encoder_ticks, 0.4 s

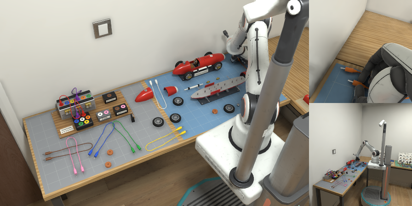R joints 35 53 92 97 -30 -17, 613 -485 -2, 36 -8 -93, -20 -98 0, 0, tips 25 50 154, 26 79 157, 9 62 105, -14 57 94, -30 55 84. Torso joints 579. Base. Camera -434 764 1269, 58 -36 -73, -54 -84 -1
2450,2654,3098,3150,1710,1859,0,25,50,154,26,79,157,9,62,105,-14,57,94,-30,55,84,579,0,0,2048

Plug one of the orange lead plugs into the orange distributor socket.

2450,2655,3097,3148,1710,1861,0,25,58,152,27,70,153,9,62,97,-14,57,87,-29,57,78,579,0,0,2048
